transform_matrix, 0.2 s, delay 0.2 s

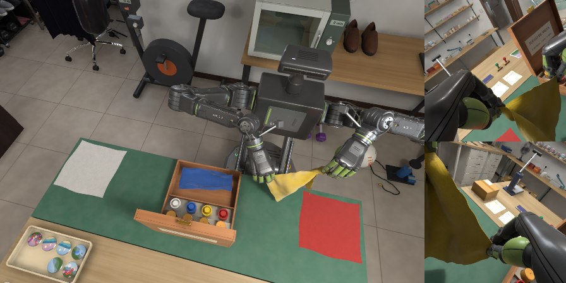R 422 -38 999, 5 27 -96, 88 44 17, 0, tips 18 48 124, 23 56 127, 7 49 126, -13 47 122, -27 49 109. L 394 140 1092, 22 -26 -94, -90 32 -30, 0, tips 13 -48 122, 23 -50 126, 3 -45 124, -12 -47 122, -28 -48 110. Base. Camera 862 -153 1864, -53 -12 -84, -24 97 1
right matrix: -0.471 0.880 0.055 0.422 0.856 0.441 0.271 -0.038 0.214 0.174 -0.961 0.999; gripper: 0.000; thumb: 0.018 0.048 0.124; index: 0.023 0.056 0.127; middle: 0.007 0.049 0.126; ring: -0.013 0.047 0.122; little: -0.027 0.049 0.109
left matrix: -0.379 -0.899 0.221 0.394 -0.911 0.320 -0.259 0.140 0.162 -0.299 -0.940 1.092; gripper: 0.000; thumb: 0.013 -0.048 0.122; index: 0.023 -0.050 0.126; middle: 0.003 -0.045 0.124; ring: -0.012 -0.047 0.122; little: -0.028 -0.048 0.110
base: 0.000 0.000 0.000

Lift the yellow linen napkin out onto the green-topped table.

right matrix: -0.462 0.874 0.154 0.396 0.887 0.452 0.097 -0.061 0.015 0.181 -0.983 1.015; thumb: 0.020 0.081 0.106; index: 0.019 0.033 0.117; middle: 0.005 0.038 0.120; ring: -0.013 0.048 0.122
left matrix: -0.386 -0.901 0.197 0.377 -0.918 0.355 -0.175 0.138 0.088 -0.249 -0.965 1.062; thumb: 0.019 -0.074 0.108; index: 0.018 -0.029 0.116; middle: 0.006 -0.038 0.120
